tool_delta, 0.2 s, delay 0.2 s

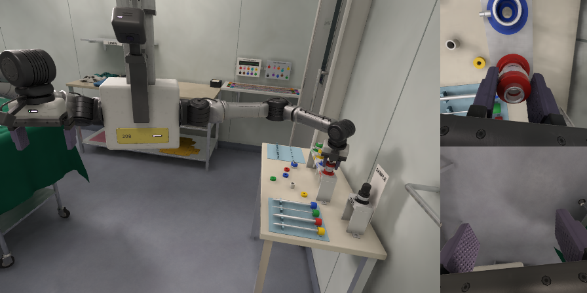R -395 280 549, 0 100 0, -98 0 -19, 94. L 505 492 932, 11 96 24, 91 0 -41, 37. Base. Camera 1464, 3 43 90, 100 -7 0

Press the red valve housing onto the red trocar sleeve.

R500500500 L501500508500499500490
